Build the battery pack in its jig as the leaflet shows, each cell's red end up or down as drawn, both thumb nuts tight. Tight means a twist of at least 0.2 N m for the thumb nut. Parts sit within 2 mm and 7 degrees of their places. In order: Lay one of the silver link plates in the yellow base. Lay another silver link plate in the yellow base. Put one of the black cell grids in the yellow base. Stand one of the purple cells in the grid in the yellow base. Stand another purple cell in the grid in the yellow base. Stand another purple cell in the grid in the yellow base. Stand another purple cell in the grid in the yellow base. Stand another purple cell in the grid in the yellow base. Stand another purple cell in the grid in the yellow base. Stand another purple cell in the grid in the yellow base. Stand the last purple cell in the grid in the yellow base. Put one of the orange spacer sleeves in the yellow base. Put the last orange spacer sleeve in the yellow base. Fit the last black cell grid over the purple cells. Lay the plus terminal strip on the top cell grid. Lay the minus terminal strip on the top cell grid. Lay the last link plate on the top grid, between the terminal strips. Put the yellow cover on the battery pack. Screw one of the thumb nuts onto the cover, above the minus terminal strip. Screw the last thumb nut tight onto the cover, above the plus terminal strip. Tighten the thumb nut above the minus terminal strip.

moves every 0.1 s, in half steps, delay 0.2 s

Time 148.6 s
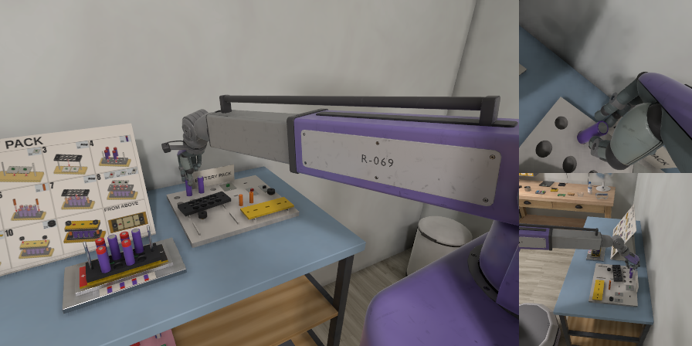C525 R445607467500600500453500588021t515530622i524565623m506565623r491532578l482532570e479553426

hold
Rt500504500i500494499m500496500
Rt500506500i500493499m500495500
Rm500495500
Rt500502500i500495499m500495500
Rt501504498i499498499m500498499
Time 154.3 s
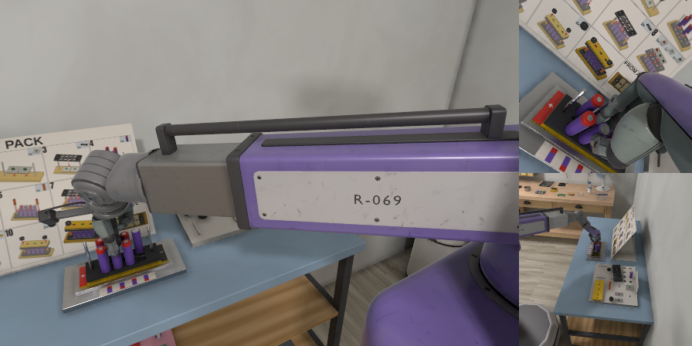C525 R426602379501600500451501587013t514532622i523559622m505561623r492528565l483531557e466548349

R505446509500502500500t500497500i500504501m500504500
R508442523500506500500m500503500
R517454552500514500500t500499500i500504501m500502500r499500503l500499504
R525470580500522500500r499502506l499501508
R532486601500528500500m501500500r499502507l500500507
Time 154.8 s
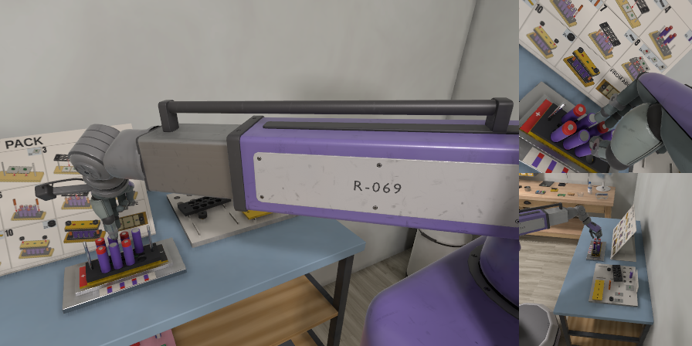C525 R428590384501600500455501589020t514529622i523563623m506565623r493528566l483530557e467539353

R534498609501530502500r499501505l500502509
R536504612501530502500r500501503
R536506612502530499500r500501503
R536506612502532499500r500501503
R535506611503532501500l500501502
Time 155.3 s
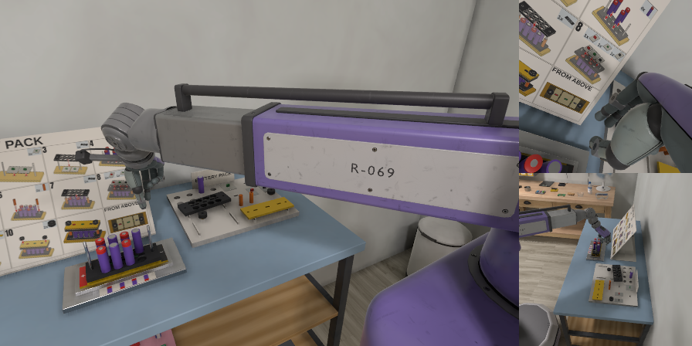C525 R436590411501600499480501598020t514530622i523564623m506565623r492531575l482531568e468538374

R535506611503530501500l500501502
R535506611502530499500r500500501l500501502
R536506612500532500500
R534506609501532502500l500500501
R535506611503530501500
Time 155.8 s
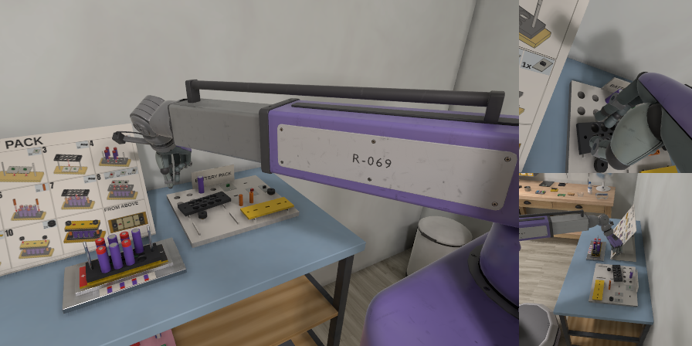C525 R446592443500600499511501599020t514530622i523565623m506565623r492531578l482532570e467540398

R534510609502530499500
R533520603502528499500
R528530589502524499500
R519534560503516501500
R512532530503510501500
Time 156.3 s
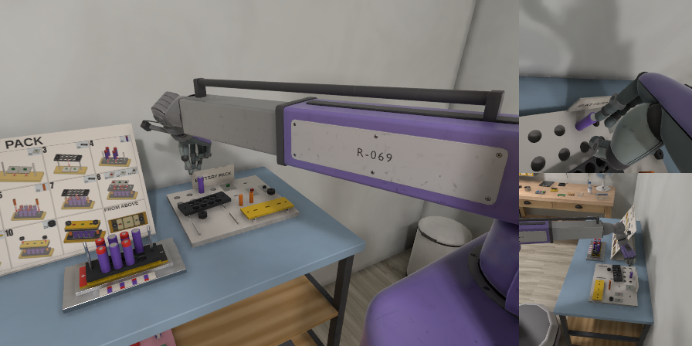C525 R453597467500600499533501594020t514530622i523565623m506565623r492531578l482532570e466544423

R507520508
hold
hold
hold
hold
R502502499
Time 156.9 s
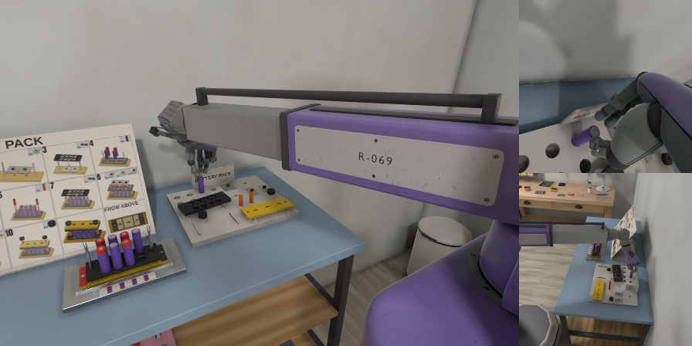C525 R454602471500600500537500593020t514530622i523565623m506565623r492531578l482532570e465549427

R502510499500498500500
R502516499
R504518498
R504516498
R504512498
hold
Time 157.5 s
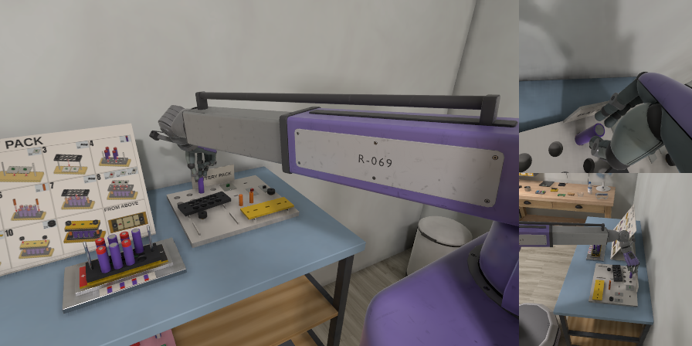C525 R454606471500600500536500593020t514530622i523565623m506565623r492531578l482532570e465553427

R502500499
hold
hold
Rt501502500i500496499m500499500
Rt501505500i500493499m500495500
Rt500505500i500495499
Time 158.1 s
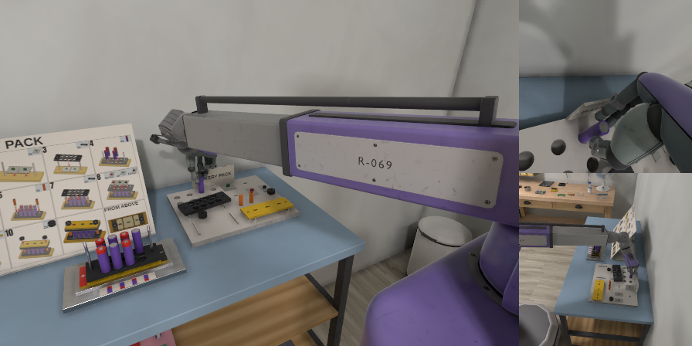C525 R454607471500600500536500593019t515530622i523564623m506565623r492531578l482532570e465554427

Rt500505500m500495500
Rt500501499i500501500m500499500
Rt501507498i500498500m500497499r500500498l501500499
Rt501512495i499495499m499494497r500499496l501499496
Rt502513495l502499496
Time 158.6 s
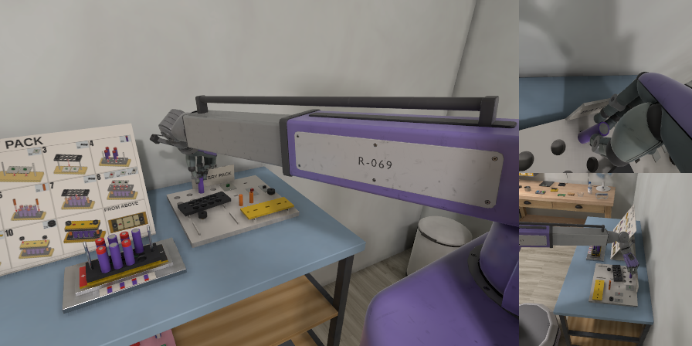C525 R454607471500600500536500593013t515533622i524560622m507561623r492531578l482532570e465553427

R504494500t501510496i499496499r500499496l502499496
R504478498t501509497m500495498r500499496l502500496
R502460495r500499496l501499496
R496446472500492500500t501510497r500499496l501499496
R492440447500484500500i499496499r500499496l500499496
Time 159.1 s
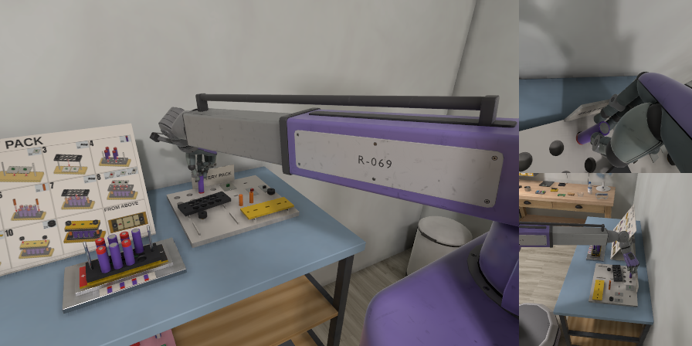C525 R454603471500600500536500593011t515534622i523560622m506560623r492530573l484531563e465550426

R488444420500478500500r500499496
R486454403500472500500t501511496i499495499m500494497r500499496l500500498
R483464393498470501500r500499496l500501498
R483468389498468501500t501513495i499494498m500493497r500500496
R482470391498468501500l500501499
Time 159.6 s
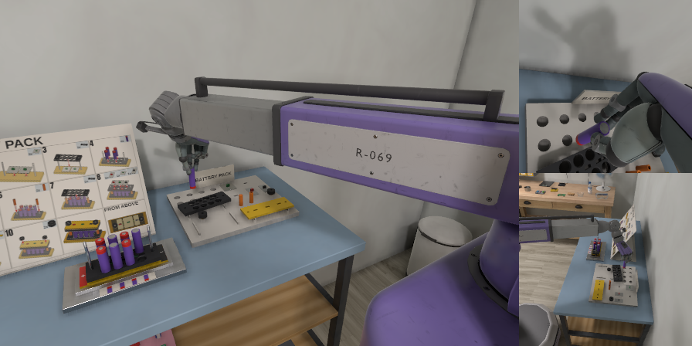C525 R450591450500600500516500599011t515534622i523559622m506560622r492528567l483530559e469540406

R481470390500468500500r500500497
R481470390500468500500r500500497l501500500
R483470389498468501500
R482470391498468501500
R482470391498468501500
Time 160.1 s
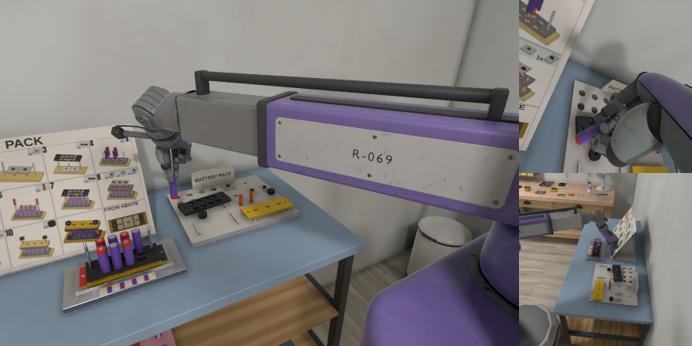C525 R444583419500600501485499599011t515535621i523560622m507561623r492528564l483531556e473533381

R481472390498468501500
R482476391498468501500
R482486396498470501500
R486500407497474499500
R490522435497482499500
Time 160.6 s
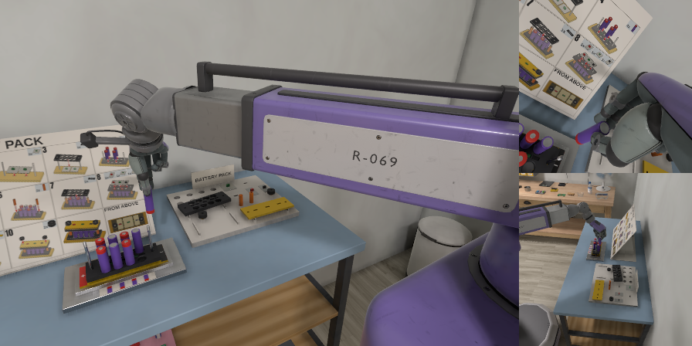C525 R439578394500600501460499592011t515535621i523560622m507561623r492528564l483531556e477529360

R494544464498490501500
R498566488
R501580497498498501500
R503568501
R503548501
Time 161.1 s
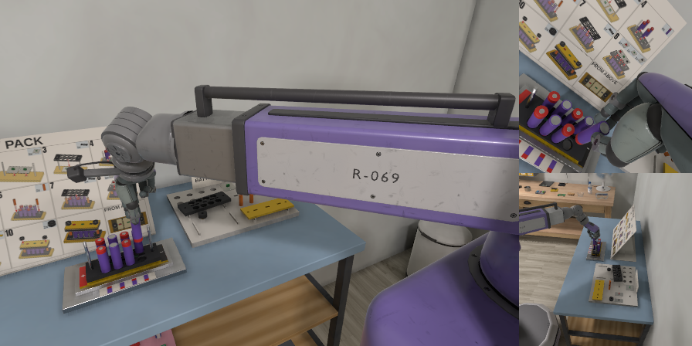C525 R437593384500600500452500588011t515535621i523560622m507561623r492528564l483531556e478539353

R502524499
hold
hold
hold
R503498501502500499500
R501502502
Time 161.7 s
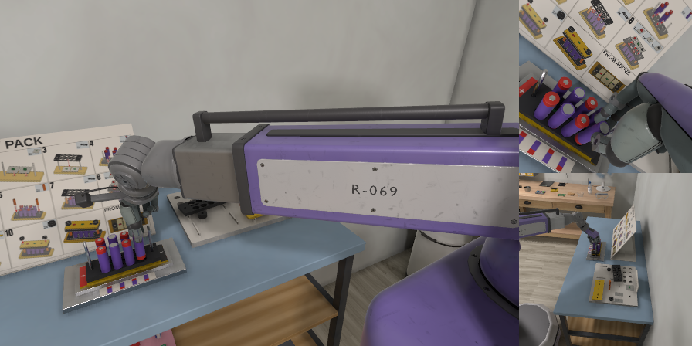C525 R437598384500600500452500588011t515535621i523560622m507561623r492528564l483531556e478545353

R500506500502500499500
R500508500
R502508499
R503508501t500512496m499492497
R503508501
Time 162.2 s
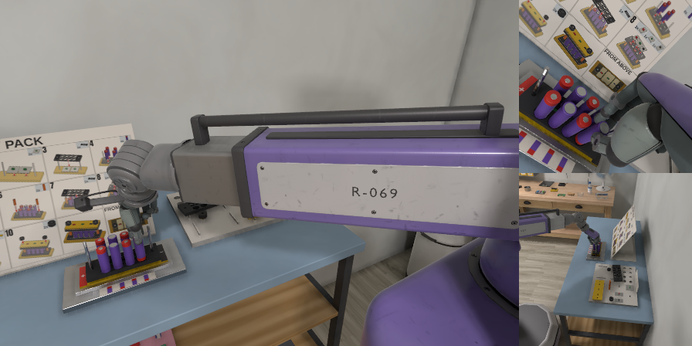C525 R437600384501600501452500588011t515535621i523560622m507561623r492528564l483531556e477546353

R503508501
R502506499
hold
hold
hold
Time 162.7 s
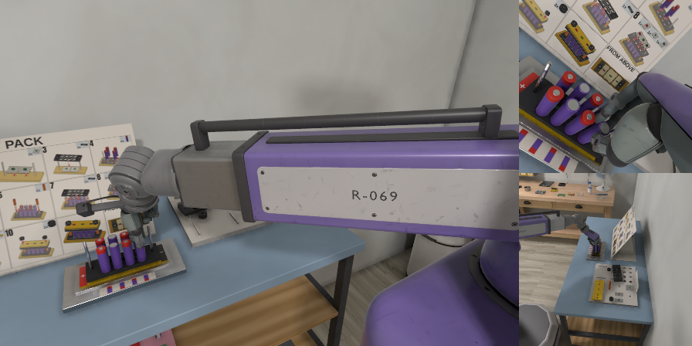C525 R437602384501600501452500588011t515534622i523559622m506560623r492528564l483531556e477548353

hold
Rt500506498i500497499m500496498r500500499
R503500501500498500500t500501500i500499500m501500500r500499500l500499500
Rt500499500i500501500m500501500r499500500l499500500
R503498501r500500499l500501500
R503482501t500499500i500501500m499501500r500501500l500501500
R503462501t500499500i500502500m500501500l501500500
R503442501t500499500m500502500
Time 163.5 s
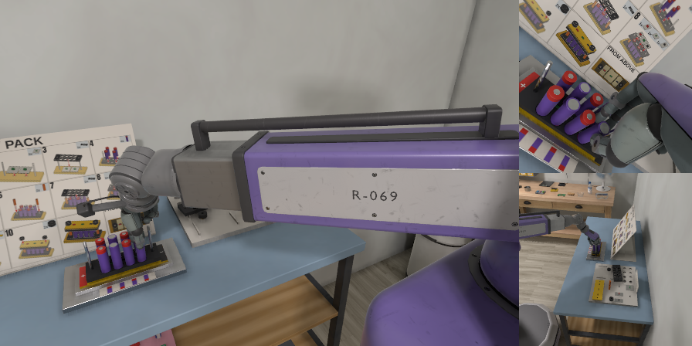C525 R437602384501600501451500587014t515533622i523561622m506562623r492528564l483531556e477547353

R505432504t500498500i500502500r500500501l500500501
R515440519500498500500i500502501m500502500r499501505l500500506
R530458538500496500500r499501506l500501510
R547480561500496500500l500500506
R560498577500496500500r500500505l500500506
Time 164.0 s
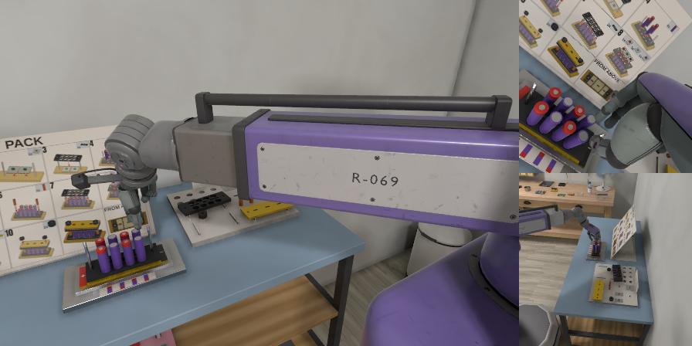C525 R439588387501600501450500587019t515531622i524564623m506564623r492529568l483531559e480536356

R567510586500494500500i500501500r500500505l500500505
R568516588500494500500
R568518588500494500500r500501503
R567518589500494500500l500501502
R567518589501494502500r500501501l500501502
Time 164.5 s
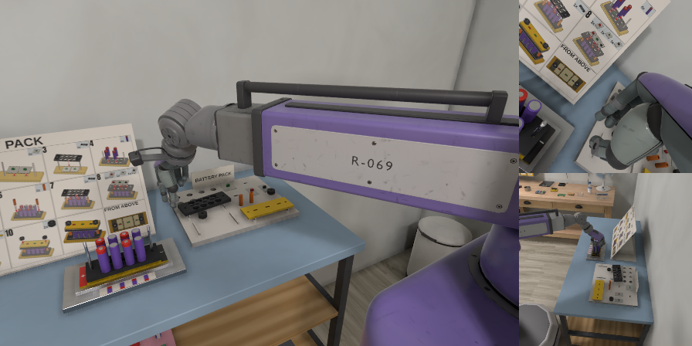C525 R454589407501600500446500584020t515530622i524565623m506565623r492530576l482531568e495538374

R568520588501494502500l500501502
R567518586l500501502
R567518586502496499500
R568520588502494499500
R567524586500494500500
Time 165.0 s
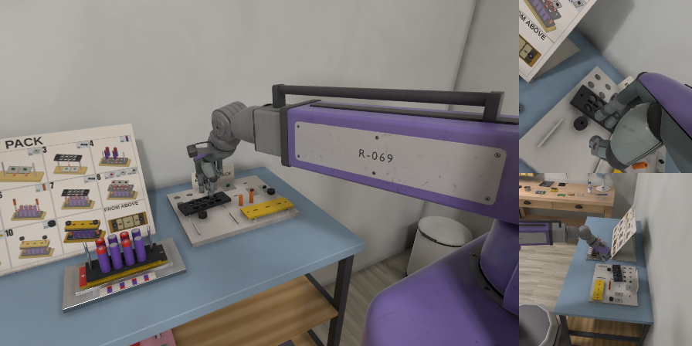C525 R471594430500600500442500581020t515530622i524565623m506565623r492531578l482532570e510542394

R562532580500494500500
R552540567
R535542543500498500500
R519534522
R508518507
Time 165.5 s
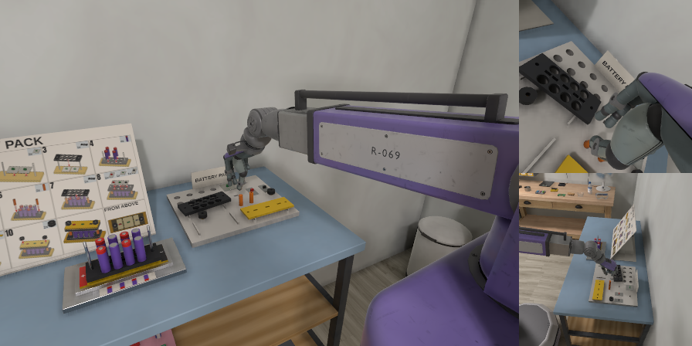C525 R486603450500600499438501578020t515530622i524565623m506565623r492531578l482532570e521550411

R504506500
hold
hold
R500504500t500501500i500498500
R500512500503500501500m500499500
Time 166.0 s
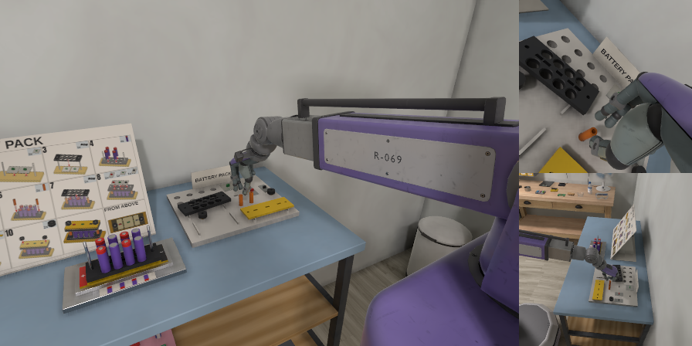C525 R488607452500600499438500578020t515530622i524565623m506565623r492531578l482532570e521552412

R502518499i500499500
R502520499
R502518499
R502512499
hold
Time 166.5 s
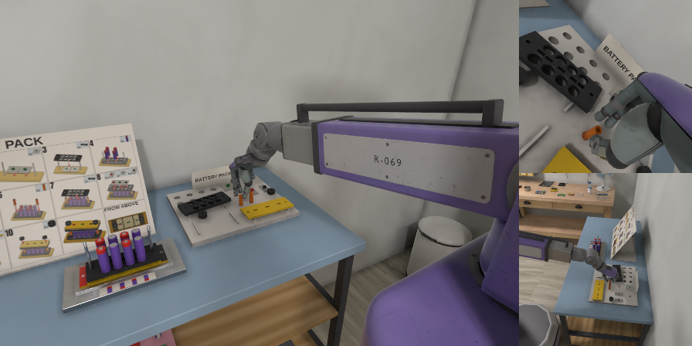C525 R487611452500600501438499578018t515531622i524564623m506564623r492531578l482532570e521556411

R502500499
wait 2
Rt500503500i500495499m500497500
Rt500505500i500494499m500495500
hold
Rt500504500m500495500
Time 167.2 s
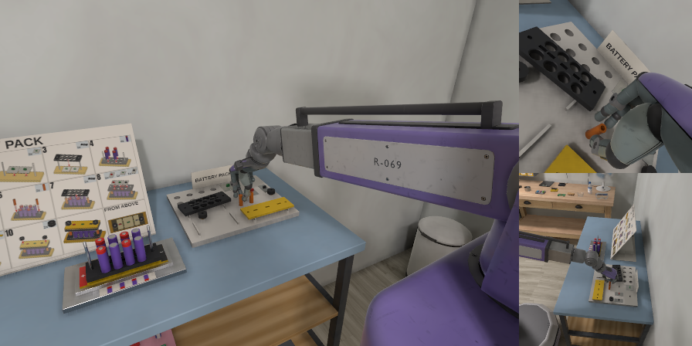C525 R487612452500600501438499578014t515533622i524561623m506562623r492531578l482532570e521557411

Rt500504500i500496499m500495500
Rt500504500i500496499m500495500
Rt500499500i500496499m501500500
Rt500504499i500499500m500498499
Rt501509497i499498500m500496498r500500498l501500499
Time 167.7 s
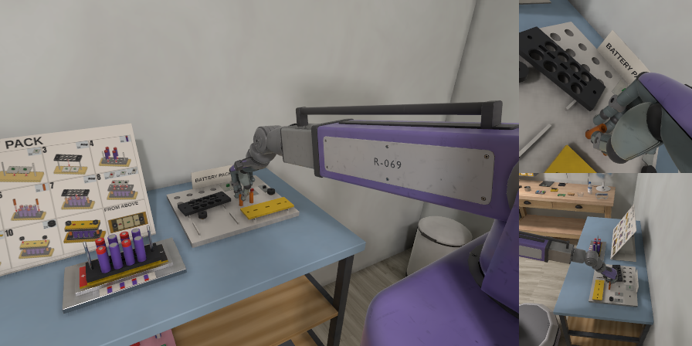C525 R487612452500600501438499578005t515537623i524556621m506556624r492531578l482532570e521557411

Rt502514495i499497499m499494497r500499496l501499496
R502490499i499496499m500493497l502499496
R502474499t501512495i499494498r500499496l502499496
R493456490m500493497r500499496l501499496
R478444476r500499496l501499496
